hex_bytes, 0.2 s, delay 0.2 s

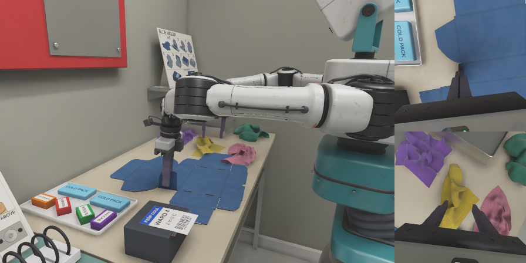R 85 354 1221, -2 94 33, 100 1 4, 75. L -93 401 799, -7 100 2, 27 0 96, 2. Base. Camera 429, 1 27 96, 100 -3 0

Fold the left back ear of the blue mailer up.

7D17CA83481581E7AE69E800800800800800800FFF800800800
